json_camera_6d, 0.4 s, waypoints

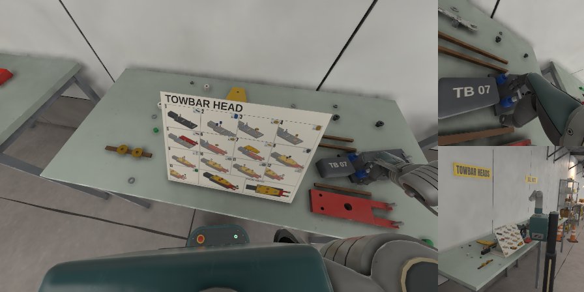R 490 90 532, 4 50 87, 58 -72 39, 64, tips 14 7 125, 24 86 126, 7 87 126, -10 41 63, -21 39 57. Base. Head -3 59. Camera 541, 0 -51 -86
{"arm": {"position": [0.490, 0.090, 0.532], "rotation": [-0.817, -0.482, 0.317, 0.575, -0.721, 0.386], "gripper": 0.064, "thumb": [0.014, 0.007, 0.125], "index": [0.024, 0.086, 0.126], "middle": [0.007, 0.087, 0.126], "ring": [-0.010, 0.041, 0.063], "little": [-0.021, 0.039, 0.057]}, "base": [0.000, 0.000, 0.000], "head": [-0.060, 1.036]}

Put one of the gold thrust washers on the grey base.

{"arm": {"position": [0.491, 0.082, 0.518], "rotation": [-0.817, -0.482, 0.317, 0.575, -0.721, 0.386], "gripper": 0.067, "thumb": [0.015, 0.006, 0.124], "index": [0.024, 0.087, 0.126], "middle": [0.007, 0.088, 0.126], "ring": [-0.010, 0.041, 0.065], "little": [-0.021, 0.039, 0.059]}, "base": [0.000, 0.000, 0.000], "head": [-0.060, 1.036]}
